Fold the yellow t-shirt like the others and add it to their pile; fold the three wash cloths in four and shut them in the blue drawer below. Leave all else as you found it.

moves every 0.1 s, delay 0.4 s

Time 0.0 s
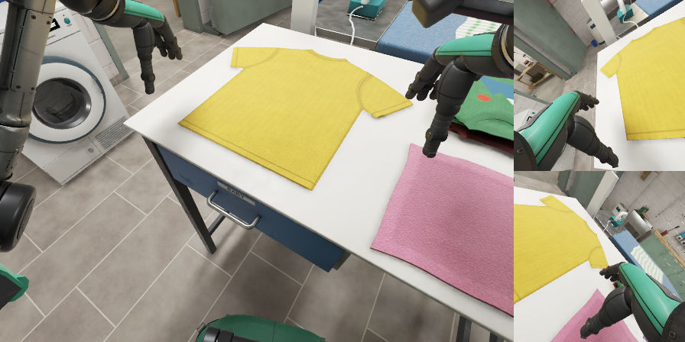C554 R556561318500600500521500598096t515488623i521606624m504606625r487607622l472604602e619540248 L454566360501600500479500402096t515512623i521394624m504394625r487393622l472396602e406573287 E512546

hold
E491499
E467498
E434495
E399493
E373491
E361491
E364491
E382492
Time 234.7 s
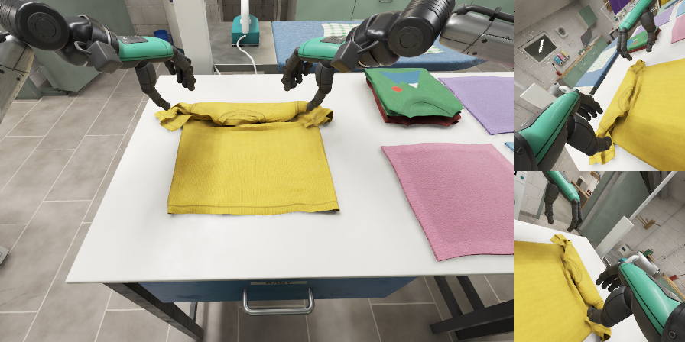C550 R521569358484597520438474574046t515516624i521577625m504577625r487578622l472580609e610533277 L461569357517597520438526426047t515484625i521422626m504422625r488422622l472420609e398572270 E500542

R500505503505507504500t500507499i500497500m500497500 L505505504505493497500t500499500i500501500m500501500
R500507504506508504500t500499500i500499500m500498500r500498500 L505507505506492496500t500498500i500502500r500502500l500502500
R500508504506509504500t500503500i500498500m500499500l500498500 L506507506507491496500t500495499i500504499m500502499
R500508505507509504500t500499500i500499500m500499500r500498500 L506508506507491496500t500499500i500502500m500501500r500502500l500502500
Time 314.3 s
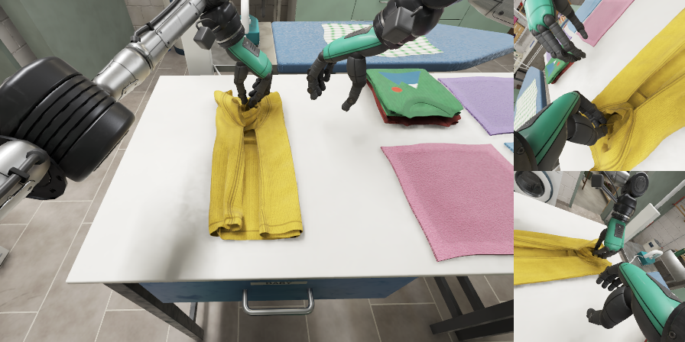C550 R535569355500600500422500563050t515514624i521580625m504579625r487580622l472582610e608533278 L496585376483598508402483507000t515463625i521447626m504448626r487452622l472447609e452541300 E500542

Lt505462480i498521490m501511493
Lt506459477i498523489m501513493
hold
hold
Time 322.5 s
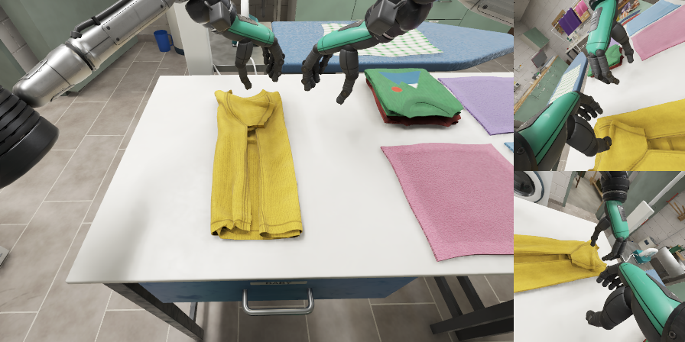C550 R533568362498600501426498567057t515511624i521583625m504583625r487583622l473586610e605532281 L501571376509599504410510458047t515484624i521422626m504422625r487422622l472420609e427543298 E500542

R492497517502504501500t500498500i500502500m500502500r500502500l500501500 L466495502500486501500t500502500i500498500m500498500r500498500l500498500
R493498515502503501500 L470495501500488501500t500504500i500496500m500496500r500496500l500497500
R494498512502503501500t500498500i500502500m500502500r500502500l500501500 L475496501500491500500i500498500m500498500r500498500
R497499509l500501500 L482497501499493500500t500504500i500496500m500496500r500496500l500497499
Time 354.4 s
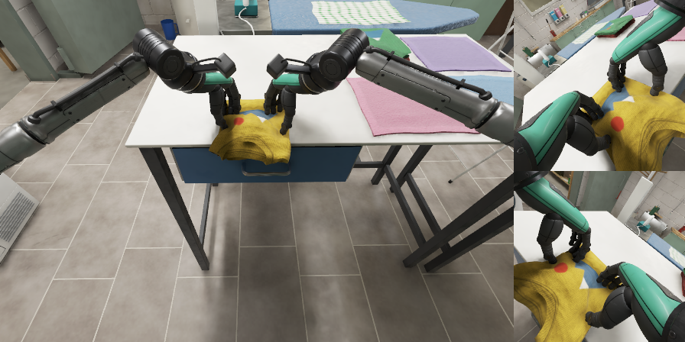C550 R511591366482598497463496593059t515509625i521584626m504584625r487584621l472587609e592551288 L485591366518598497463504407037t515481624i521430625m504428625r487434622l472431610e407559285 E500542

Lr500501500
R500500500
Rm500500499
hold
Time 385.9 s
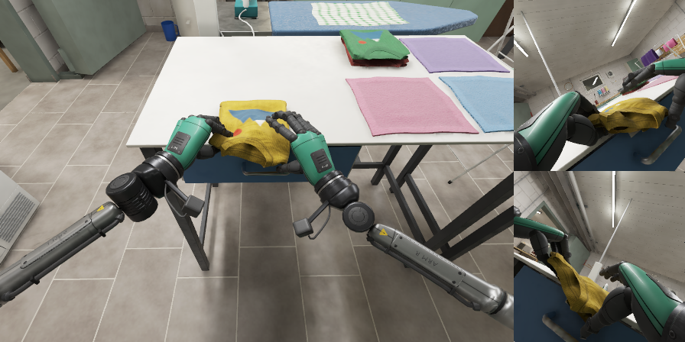C550 R510595349448546572482412544096t515488623i521605625m504606625r487606621l472604602e601588247 L483591349548560564477579443004t515466625i521446627m501448626r488453622l472451609e394585245 E500542

R501497502499500499500t500511502i500493501m500496500r500496500l500497502
R501497501t500502500i500501500m500498500r500498500l499499501
R501496501499500499500t500502499i500501499m500495500r500496500l499498501
R500496501t500500499m500495500
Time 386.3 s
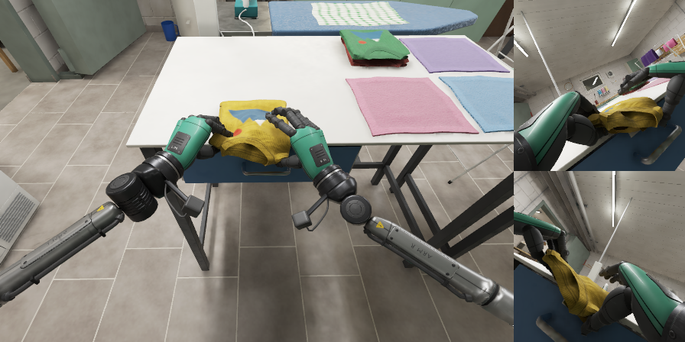C550 R510594352448546572482412544096t515492624i521603625m504605625r488602621l472601604e600588248 L483591349548560564477579443004t515466625i521446627m501448626r488453622l472451609e394585245 E500542

R500496501498500500500t500503500i500499499m500495500r500495500l500497501
R500497500498500500500t500504500i500496498m500495500r500496500
R501496500498500499500t500504500m500495500r500495500l500497501
R500497499t500504500i500507498m500495500r500496500
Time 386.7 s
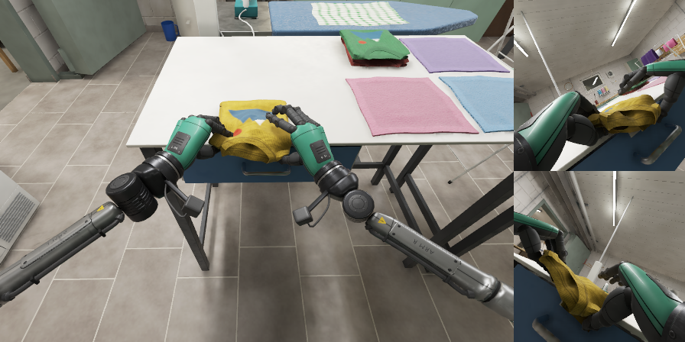C550 R511593353449548571481413545087t515497625i521597627m504600625r488597621l472596606e601587249 L483591349548560564477579443004t515466625i521446627m501448626r488453622l472451609e394585245 E500542

R500497499499500499500t500504500i500513499m500495500r500495500l500499500
R500497499498500499500t500504500m500495500
R501496500t500504500m500495500r500495500l499498500
R501497499498500500500t500504500m500495500l499500499
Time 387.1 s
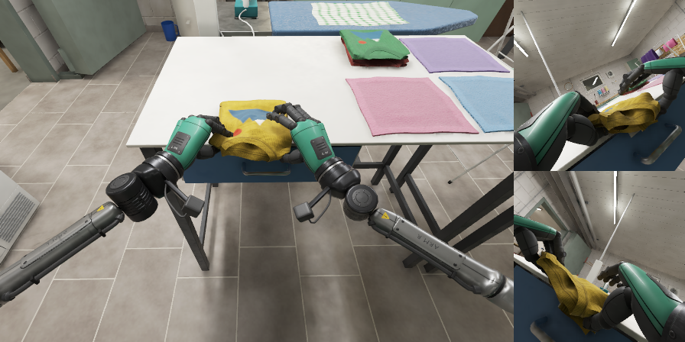C550 R511592353449550570481414547077t515501625i521591626m504594625r488593621l473590609e602586250 L483591349548560564477579443004t515466625i521446627m501448626r488453622l472451609e394585245 E500542

R500497499t500504500m500495500r500495500l499501499
R500497499499500499500t500504500m500495500
R501498499499500499500t500504500m500495500r500495500l499503498
R501498499498500499500t500504500m500495500l499503498
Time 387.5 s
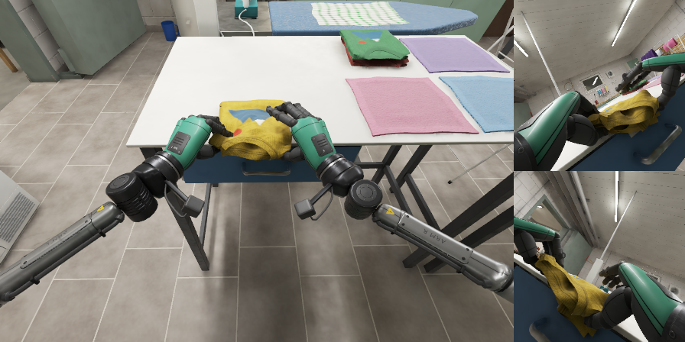C550 R511591353450552569480415549075t515505625i521602625m504588625r488587621l474585610e604583252 L483591349548560564477579443004t515466625i521446627m501448626r488453622l472451609e394585245 E500542

R500498498t500504500m500495500r500495500l499508498
R500498499498500499500t500504500m500496500r500496500
R500500499t500506500m500495500r500495500
R501500499498500499500t500504500m500496500r500496500
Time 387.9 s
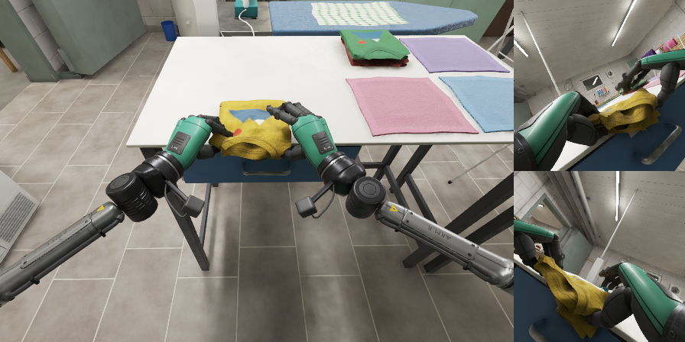C550 R511590352450553568479416550067t515510625i521602625m504581625r488582621l473583611e605581253 L483591349548560564477579443004t515466625i521446627m501448626r488453622l472451609e394585245 E500542

R501500499498500499500t500505500m500495500r500495500
R501499499498500499500m500496500r500496500
R500500499498500500500t499505500m500495500r500495500
R500500499498500500500t500506500i500501500m500499500r500499500
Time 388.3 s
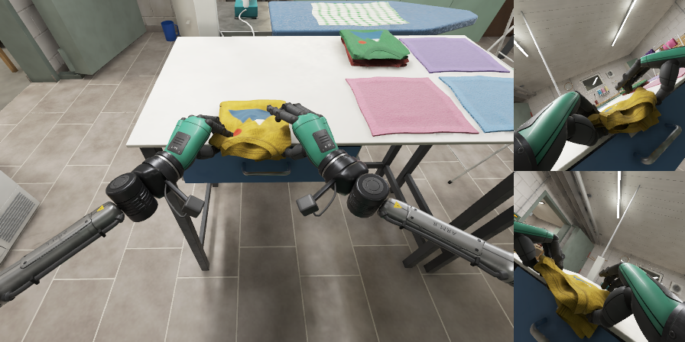C550 R511589352451556567478418553059t515515625i521602625m504576625r488576621l473590609e607579254 L483591349548560564477579443004t515466625i521446627m501448626r488453622l472451609e394585245 E500542

R500500499498500499500t500508498i500495501m500497499r500511500
R500500499t502522494i500486503m500493498r500510500l500499500
R501501499499500499500t503533487i500478502m500489496r500506500l500498501
R501501499t503529488i500480501m500490497l500498501
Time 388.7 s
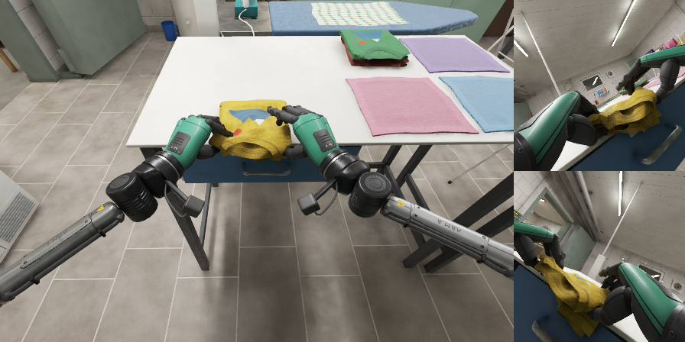C550 R512589351451558565478419555051t515519625i521602625m504570625r488570621l472591609e608577255 L483591349548560564477579443004t515466625i521446627m501448626r488453622l472451609e394585245 E500542

R501501498i500486499m500492498r500497500l500497501
R501502497t501507498i500492498m500492499r500495500l500499500
R502503497t500512497i500487495m501484497r500491500
Rm501485497r500488500
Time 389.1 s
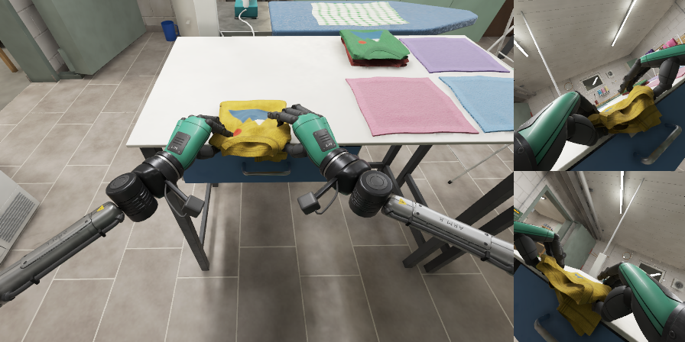C550 R512590351452560564477421557018t517542619i521588628m504562623r488579622l473589609e609575256 L483591349548560564477579443004t515466625i521446627m501448626r488453622l472451609e394585245 E500542

Rt500512495i500491497m500485496r500490500
Rt499512494i500491498m500485494r500492500
Rt499512494i500490498
Rt499512493i499488497m502490496r500496500
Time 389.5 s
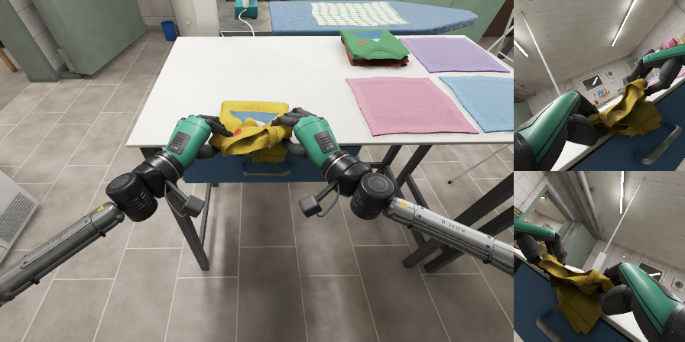C550 R512591350452560564477421557000t519557614i521572626m504556624r488574622l473585610e609575255 L483591349548560564477579443004t515466625i521446627m501448626r488453622l472451609e394585245 E500542

Rt499512493
Rt498513493m500488495
hold
Rt496513492i500487497r500499500
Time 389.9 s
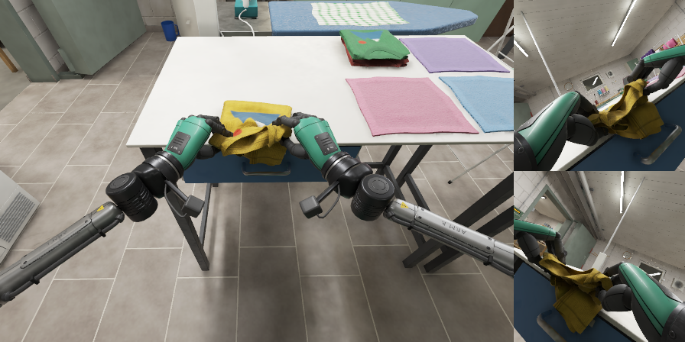C550 R512591350452560564477421557000t521560615i521573625m504549624r488562622l473584610e609575255 L483591349548560564477579443004t515466625i521446627m501448626r488453622l472451609e394585245 E500542

Rt496513492i501485497m501494497r500498500
hold
Rr499498500
Rt497513492i501483496
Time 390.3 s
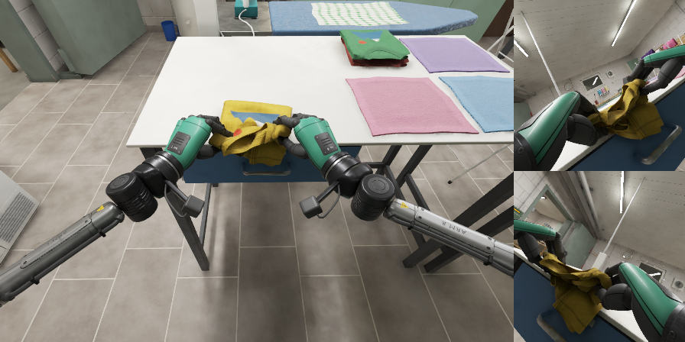C550 R512591350452560564477421557000t523561615i520573625m504543622r488560622l473584611e609575255 L483591349548560564477579443004t515466625i521446627m501448626r488453622l472451609e394585245 E500542

hold
R500500499r500499500l500502499
R500500499499500500500t495504497i500483497m500503500l499498500
Rt493486505i501484499m499512503r500501500l499487501
R501499499t492471509i501487500m499520504r500505500l501483499
R501500498499500500500t491472508i501486499m500515503r500503500l501486497
R501500498t492471505i500496499m500519502r500507500l501494497
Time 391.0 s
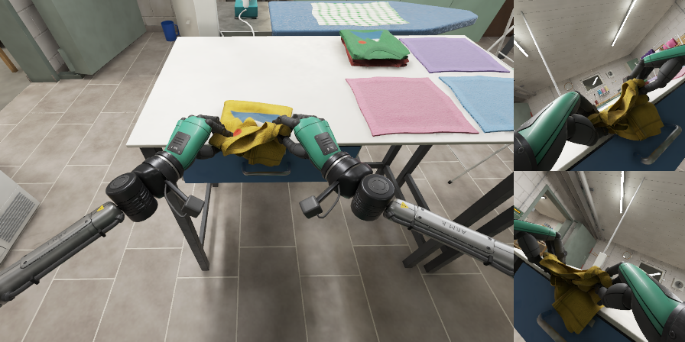C550 R512591349452560564477421557000t524563615i520575625m505539621r487557622l473584611e609576255 L483591349548560564477579443004t515466625i521446627m501448626r488453622l472451609e394585245 E500542

R501500498499500499500t495484502i500497500m500510501r500502500l499501499
R501500497498500499500t499492500i500506500m500509501r500506500l499507500
R501499497t501501499i500505500m500501500r500503500l499505499
R502500495498500499500t502500499i500507500m500503500r500506500l500506499
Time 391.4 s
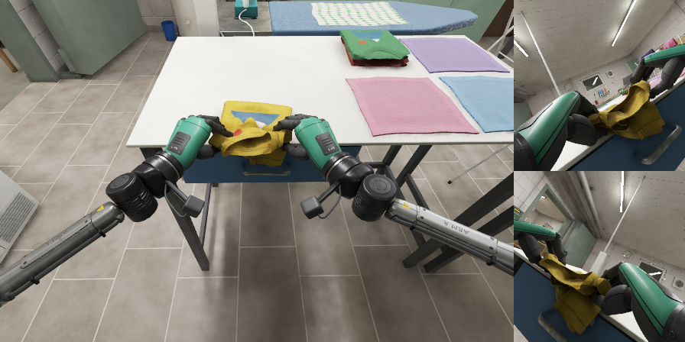C550 R513591349452561563477422558004t517540623i521562625m504556624r487560622l473564611e610575254 L483591349548560564477579443004t515466625i521446627m501448626r488453622l472451609e394585245 E500542

R502500493t501500500m500501500r500503500l500503500
R502499491498500499500t501498500i500503500m500502500r500503500l500503500
R503500489i500502500m500502500r500502500l500502500
R503499488498500499500
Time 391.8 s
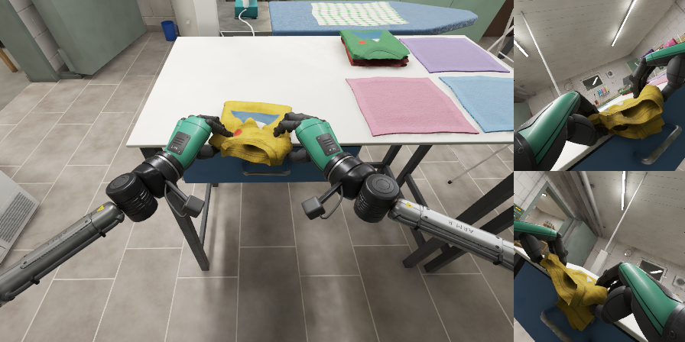C550 R513591348453563562476423559026t514525624i521566625m504567625r487567622l472569609e611573255 L483591349548560564477579443004t515466625i521446627m501448626r488453622l472451609e394585245 E500542

R503500487t500499500i500502500m500502500r500501500
R503500488498500499500i500501500r500501500
R503500489497500499500t500498500i500501500r500501500l500501500
R502500492497500499500
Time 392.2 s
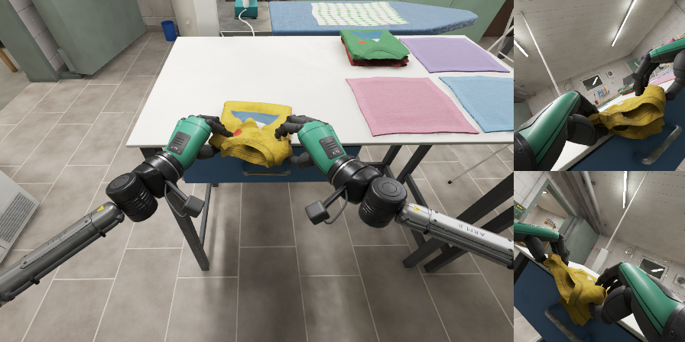C550 R514591344454565560475425561031t515524624i521570625m504570625r487570622l472573609e614570253 L483591349548560564477579443004t515466625i521446627m501448626r488453622l472451609e394585245 E500542

R501499494496500499500
R501496498496500498500
R501490501495500498500
R501484502493500497500
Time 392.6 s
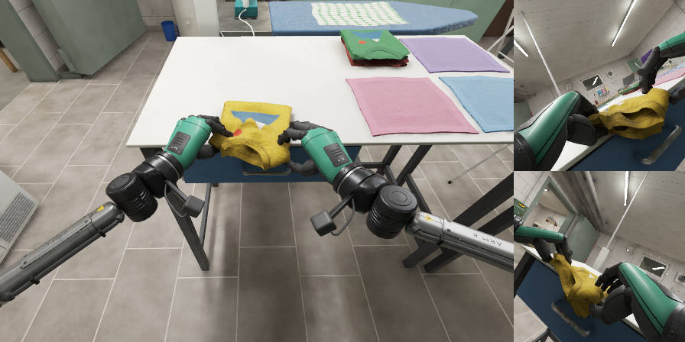C550 R516591339454567558474427564033t515523624i521571625m504571625r487572622l472573609e616568251 L483591349548560564477579443004t515466625i521446627m501448626r488453622l472451609e394585245 E500542

R501480502492500496500
R500477502491500495500
R500478502490501495500
R500481502490501495500e500480515
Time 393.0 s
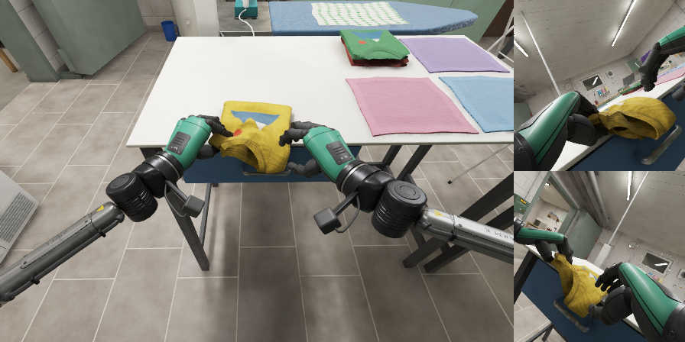C550 R516590338456571554473432568034t515522624i521571625m504571625r487572622l472574609e617564252 L483591349548560564477579443004t515466625i521446627m501448626r488453622l472451609e394585245 E500542

R499487503490500496500e499483514
R499493506491500496500
R499497509491500496500
R498499513490500496500
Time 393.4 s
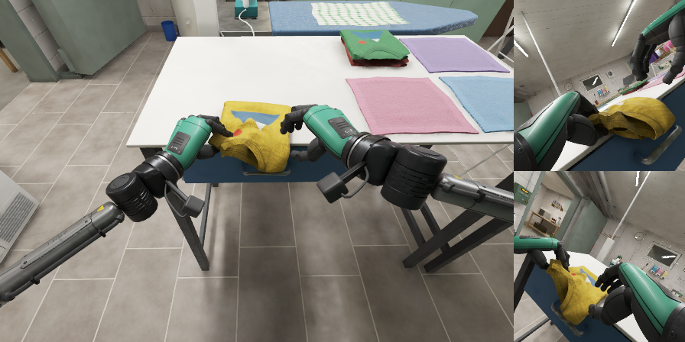C550 R516581339461580545469442576034t515522624i521571625m504571625r487572622l472574609e618556258 L483591349548560564477579443004t515466625i521446627m501448626r488453622l472451609e394585245 E500542

R497499518489500495500
R496499523489500495500
R496499525489500495500
R496499527490500495500
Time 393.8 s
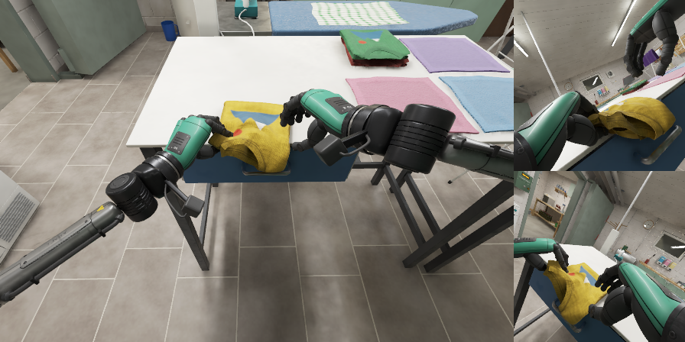C550 R516578340466588534467455583034t515522624i521571625m504571625r487572622l472574609e617551264 L483591349548560564477579443004t515466625i521446627m501448626r488453622l472451609e394585245 E500542

R496499527490500495500
R496499527491501496500
R496499525492501496500
R496499522493500497500e481492518
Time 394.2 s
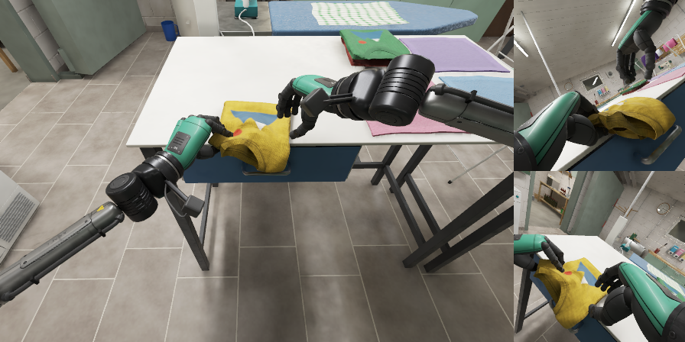C550 R515578350473595518464473589034t515522624i521571625m504571625r487572622l472574609e608548276 L483591349548560564477579443004t515466625i521446627m501448626r488453622l472451609e394585245 E500542

R497499519494500497500
R498499514496500498500
R499500509498500499500
hold
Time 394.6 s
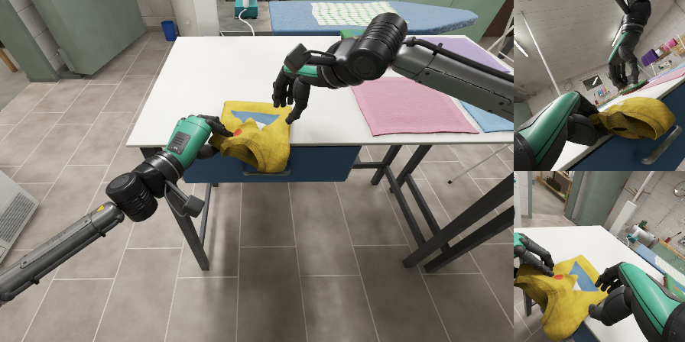C550 R514578359478597507463485592034t515522624i521571625m504571625r487572622l472574609e601547283 L483591349548560564477579443004t515466625i521446627m501448626r488453622l472451609e394585245 E500542

hold
R500499500
hold
R500500500
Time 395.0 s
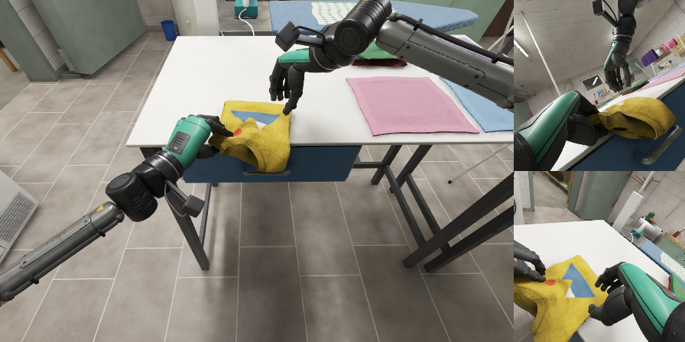C550 R513578365481598500462493592034t515522624i521571625m504571625r487572622l472574609e596544288 L483591349548560564477579443004t515466625i521446627m501448626r488453622l472451609e394585245 E500542

R499503500499500500500
R499506499
R498511498499500499500
R498514498499500499500
R497516497498500499500
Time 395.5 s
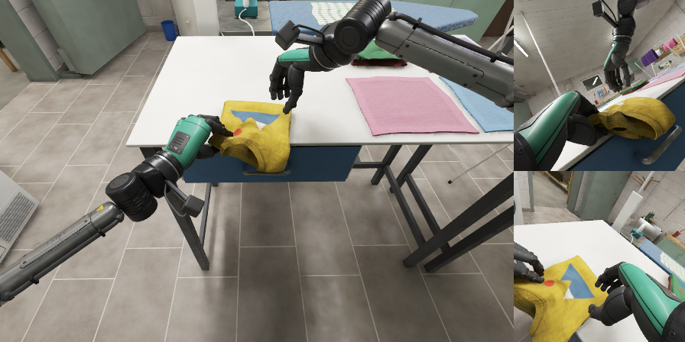C550 R513578365481598500462493592034t515522624i521571625m504571625r487572622l472574609e596545288 L483591349548560564477579443004t515466625i521446627m501448626r488453622l472451609e394585245 E500542

R498517498
R498516498
R499514499499500500500
R499510499
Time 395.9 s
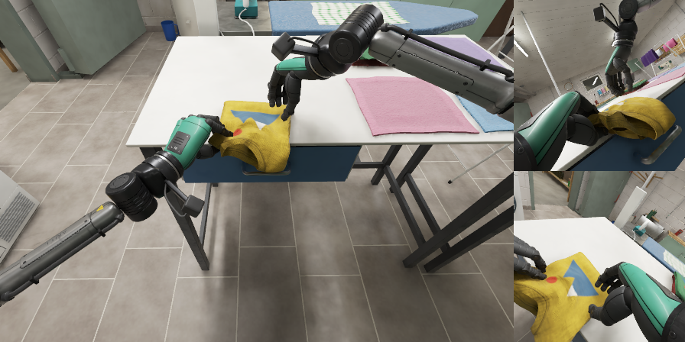C550 R512583365482598498462495592034t515522624i521571625m504571625r487572622l472574609e595546288 L483591349548560564477579443004t515466625i521446627m501448626r488453622l472451609e394585245 E500542

R500508499
R500506500
R500505500
R500503501
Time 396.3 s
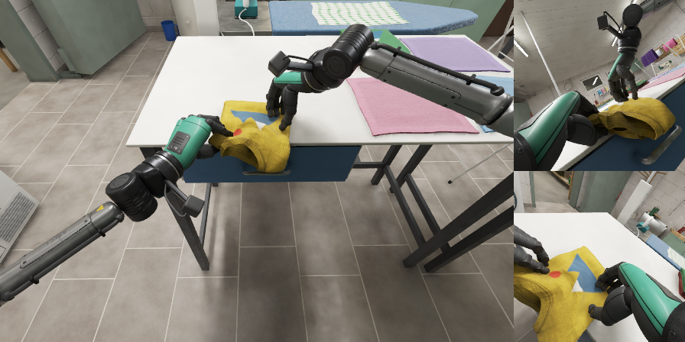C550 R511589364483598496462497593034t515522624i521571625m504571625r487572622l472574609e594548288 L483591349548560564477579443004t515466625i521446627m501448626r488453622l472451609e394585245 E500542

R500502502 L500500501
R499501505m500501500 L500499502
R499501507r501501500 L500498502
R499501509t500501501 L499498502
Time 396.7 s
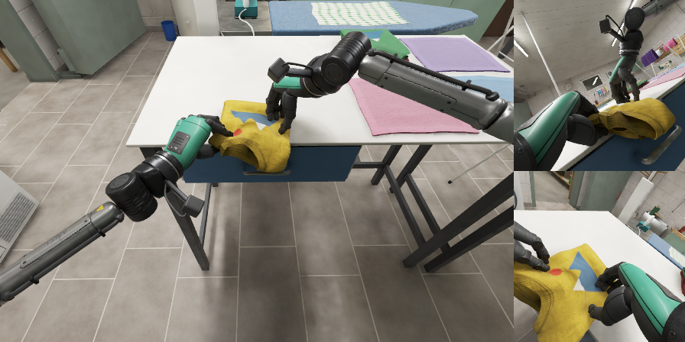C550 R511591364483598497462496593034t515522624i521571625m504571625r487572622l472574609e594550288 L483591349548560564477579443004t515466625i521446627m501448626r488453622l472451609e394585245 E500542

R499501510m500501501 L500498502
R498501511 L500498503
R498501511 L500498503
R499501510m500502501r499502500 L500498503
